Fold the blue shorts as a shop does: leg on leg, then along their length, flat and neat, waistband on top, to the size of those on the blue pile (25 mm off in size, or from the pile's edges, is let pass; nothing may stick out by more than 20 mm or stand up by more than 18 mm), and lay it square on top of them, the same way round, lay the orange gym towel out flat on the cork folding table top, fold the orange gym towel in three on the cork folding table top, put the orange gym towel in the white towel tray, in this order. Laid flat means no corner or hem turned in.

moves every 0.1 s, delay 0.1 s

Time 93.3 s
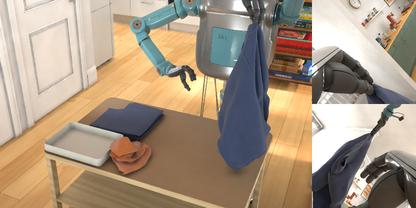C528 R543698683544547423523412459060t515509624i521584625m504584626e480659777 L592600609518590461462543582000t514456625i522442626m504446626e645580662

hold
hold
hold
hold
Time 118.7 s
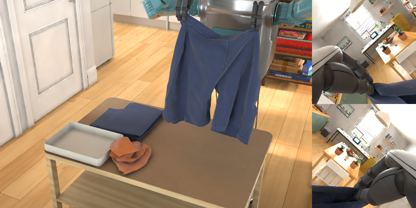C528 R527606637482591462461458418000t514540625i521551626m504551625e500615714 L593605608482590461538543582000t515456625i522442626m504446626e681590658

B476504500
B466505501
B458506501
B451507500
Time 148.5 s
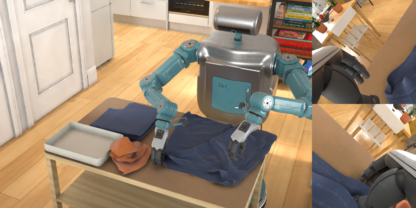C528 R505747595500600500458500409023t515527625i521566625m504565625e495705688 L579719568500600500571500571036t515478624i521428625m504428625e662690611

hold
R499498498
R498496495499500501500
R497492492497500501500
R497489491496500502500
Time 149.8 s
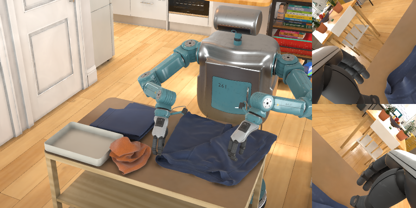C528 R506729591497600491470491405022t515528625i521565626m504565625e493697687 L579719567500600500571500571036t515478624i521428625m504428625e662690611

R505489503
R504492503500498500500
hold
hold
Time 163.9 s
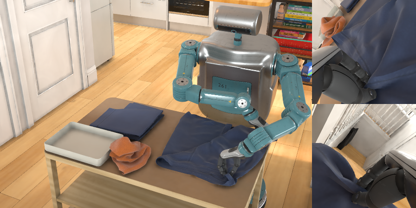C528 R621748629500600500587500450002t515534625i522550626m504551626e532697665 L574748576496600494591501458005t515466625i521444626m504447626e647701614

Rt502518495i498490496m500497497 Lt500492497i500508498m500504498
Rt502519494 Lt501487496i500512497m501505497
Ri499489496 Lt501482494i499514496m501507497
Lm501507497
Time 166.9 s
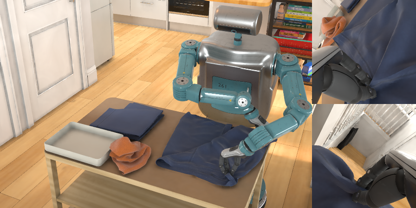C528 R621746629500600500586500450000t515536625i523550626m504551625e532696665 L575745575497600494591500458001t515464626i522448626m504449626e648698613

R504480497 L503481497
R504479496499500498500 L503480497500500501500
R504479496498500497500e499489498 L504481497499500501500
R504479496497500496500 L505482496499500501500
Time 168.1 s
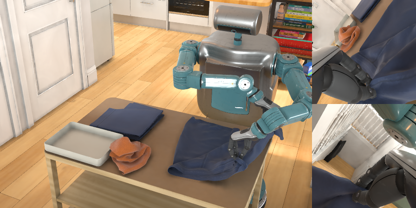C528 R628720623514599491585484451000t515536625i523550626m504551625e532681663 L581723571491599491590504457001t515464626i522448626m504449626e655688611

R507480495498500495500e501485500 L509485494500500502500
R508481495498500495500e502484500 L510486494500500502500
R507481494497500496500 L510487493499500501500
R508481494497500496500 L510488493499501501500
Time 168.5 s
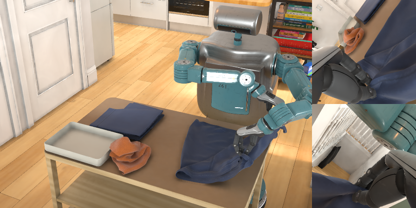C528 R631710620521597488584476451000t515536625i523550626m504551625e533673662 L586716567489599490590506457001t515464626i522448626m504449626e657684610

R508481494497500496500e505489500 L511488493499501502500
R508481494498500496500e505483501 L512488493499500502500
R508482494498500496500e504487501 L512489493
R508485495498500496500e505494500 L510492493499500501500
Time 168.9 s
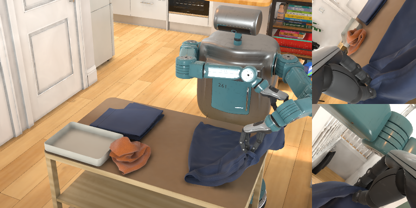C528 R635703618525596485583471452000t515536625i523550626m504551625e534669663 L590712565486598489590507456001t515464626i522448626m504449626e658683610

R506488496498500497500e503498500 L508494494
R505491497499500498500e504495500 L506495496500500501500
R503494498499500498500e501493501 L504497497
R501496498 L502499498
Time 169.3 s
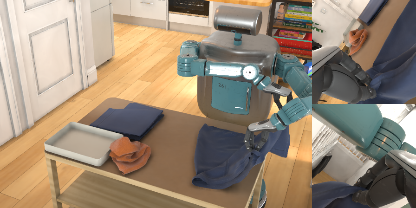C528 R637698616529594483581466453000t515536625i523550626m504551625e536667663 L593709563485598488590509456001t515464626i522448626m504449626e659681610

R500499499
hold
hold
hold
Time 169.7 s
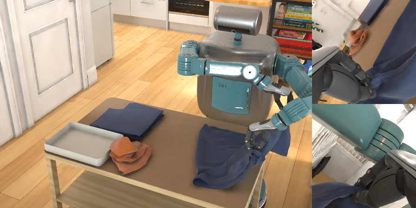C528 R637698616530594483581465453000t515536625i523550626m504551625e536665663 L593709562485598488590509456001t515464626i522448626m504449626e659681610

hold
hold
hold
hold
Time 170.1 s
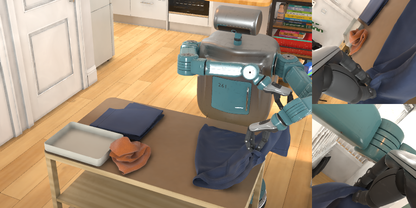C528 R637698616530594483581465453000t515536625i523550626m504551625e536665663 L593709562485598488590509456001t515464626i522448626m504449626e659681610

hold
hold
hold
hold
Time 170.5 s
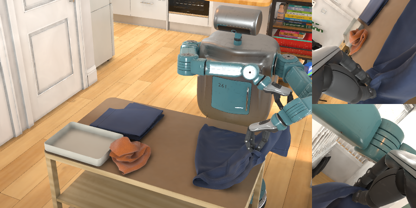C528 R637698616530594483581465453000t515536625i523550626m504551625e536665663 L593709562485598488590509456001t515464626i522448626m504449626e659681610

hold
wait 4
R499501501
R498503502500500501500t502514495i498493497m500498498
R497505502501500501500t501503498i499504500m500507500
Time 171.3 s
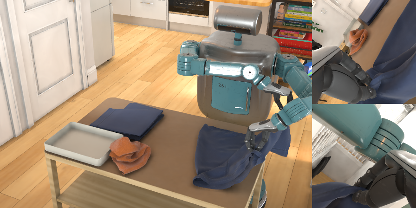C528 R637699616529594483581466453000t515536625i523550626m504551625e536665663 L593709562485598488590509456001t515464626i522448626m504449626e659681610

R496506503501500501500t501493499i499516501m500514500
R495508504501500502500t501490500i499518501m500514501
R494509504501500502500t500489500i499514499m500510500
R493510504501500502500t500494500i499505499
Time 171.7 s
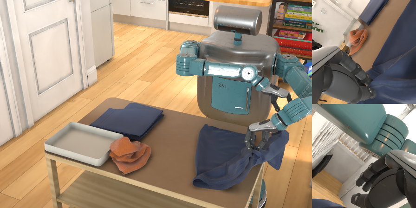C528 R635701618528595484582468452021t515530624i522566627m504565626e535666663 L593709562485598488590509456001t515464626i522448626m504449626e659681610

R493511505501500502500t500498500
R493511505502500503500i500499500
R494511504
R495509503501500502500
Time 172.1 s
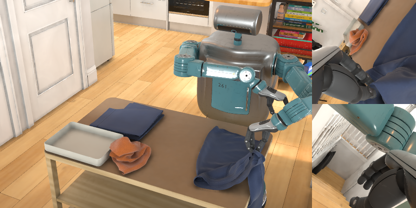C528 R632706620524596486583472452027t515526624i521568625m504568625e533667663 L593709562485598488590509456001t515464626i522448626m504449626e659681610

R495507503
R496505503501500501500
R498504502
hold
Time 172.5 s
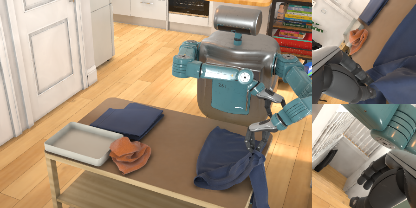C528 R630709621523596487583474451026t515526624i521567625m504568625e531668663 L593709562485598488590509456001t515464626i522448626m504449626e659681610

R499501500
hold
R500500500
hold
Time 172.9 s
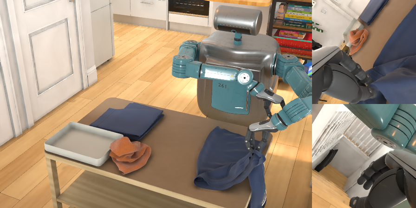C528 R630709621523596487583474451026t515526624i521567625m504568625e531668663 L593709562485598488590509456001t515464626i522448626m504449626e659681610

hold
hold
hold
hold
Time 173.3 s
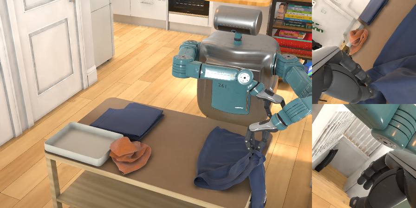C528 R630709621523596487583474451026t515526624i521567625m504568625e531668663 L593709562485598488590509456001t515464626i522448626m504449626e659681610

hold
hold
R495495502
R490490504499501500500
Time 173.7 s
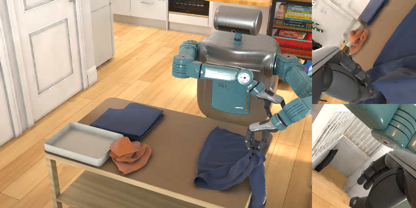C528 R630709621523596487583474451026t515526624i521567625m504568625e531668663 L593709562485598488590509456001t515464626i522448626m504449626e659681610

R485484506499502499500
R480480507499503498500e479487508
R474475509498503497500e471485512
R468473511498503497500e466485516
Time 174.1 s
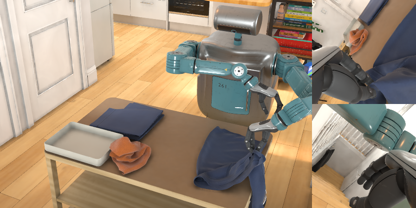C528 R623702623524596484581471449026t515526624i521567625m504568625e524665666 L593709562485598488590509456001t515464626i522448626m504449626e659681610

R462477513498504497500
R459484514498504496500
R457492514498504496500
R455497514498503496500
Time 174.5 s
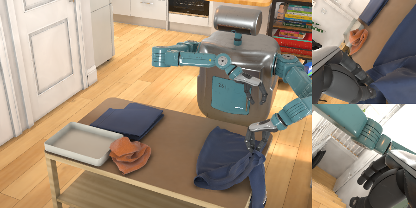C528 R607693629529593479576465446026t515526624i521567625m504568625e508661674 L593709562485598488590509456001t515464626i522448626m504449626e659681610

R454499513497503497500
R454500513497503497500e461507537
R455500513498503497500
R455500513498503497500
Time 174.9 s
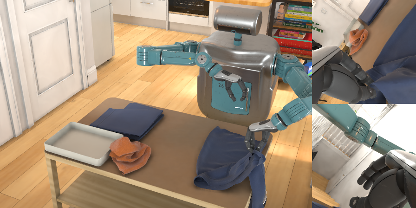C528 R585692635533590473571457444026t515526624i521567625m504568625e486665692 L593709562485598488590509456001t515464626i522448626m504449626e659681610

R455500513498503497500
R455500512498502497500
R455500512498502497500
R454500512497503497500
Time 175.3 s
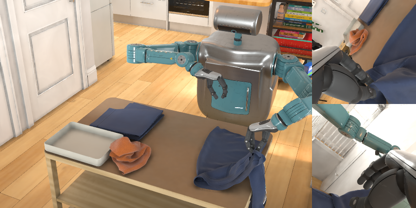C528 R566692640536588468567452443026t515526624i521567625m504568625e475671712 L593709562485598488590509456001t515464626i522448626m504449626e659681610

R454500512498503497500
R455500511498502497500
R454501510498502497500
R455501510498503497500
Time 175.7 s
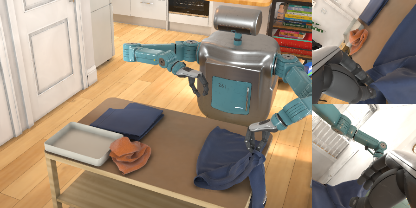C528 R549692644538585464562447442026t515526624i521567625m504568625e471676728 L593709562485598488590509456001t515464626i522448626m504449626e659681610

R460500510498502498500
R468500508498501498500
R476500505499501498500
R483501503499501499500
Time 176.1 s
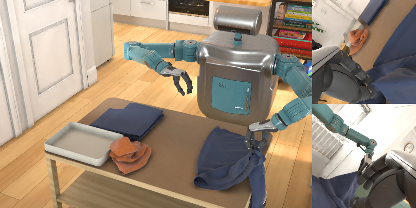C528 R532692648541582460558443442026t515526624i521567625m504568625e471680745 L593709562485598488590509456001t515464626i522448626m504449626e659681610

R491500502
R497500501
hold
hold
R500501500e500496501 L500498500
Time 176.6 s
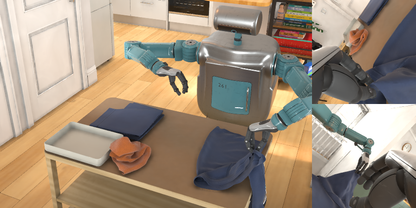C528 R530692649541582459558442442026t515526624i521567625m504568625e471680747 L593709562485598488590509456001t515464626i522448626m504449626e659681610

Re501493500 L501495501
Re501492501 L501490501e500489503
R500501500e502491501 L500487501499500500500e498485504
Re502490501 L500484501e496482505
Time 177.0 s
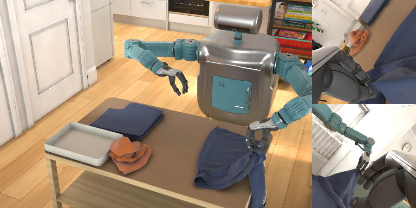C528 R530692649541582459558442442026t515526624i521567625m504568625e471678747 L594707562485598488590509456001t515464626i522448626m504449626e659678611

R500501500e502487502 L500482501e494478506
Re503486502 L500481500e492476506
Re503486502 L500480500e491475506
Re503486501 L500479500e490475506
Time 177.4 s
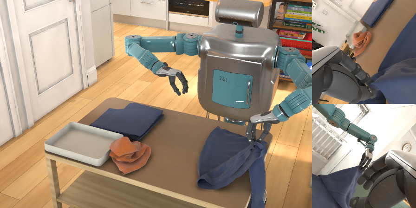C528 R530692649541582459558442443026t515526624i521567625m504568625e472672748 L594700562485598487590508456001t515464626i522448626m504449626e657670613

R500500500e503487501 L500481500e490475506
Re502488501 L500483500e490477506
Re502490501 L500486499e490480505
R500499500 L500490499e491485503
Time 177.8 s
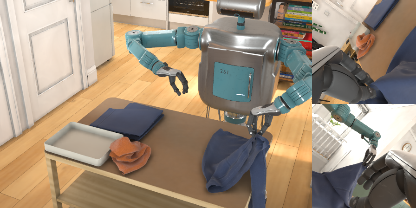C528 R530692649541582459558442442026t515526624i521567625m504568625e474667748 L594692562485598488590508456001t515464626i522448626m504449626e653659615

L499493500e494489502
L500496500e497494500
hold
L500500500
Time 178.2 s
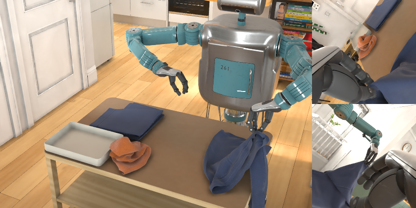C528 R530692649541582459558442442026t515526624i521567625m504568625e474665748 L593689562485598488590508456001t515464626i522448626m504449626e650655617

hold
hold
L500499500501500500500
L500499500
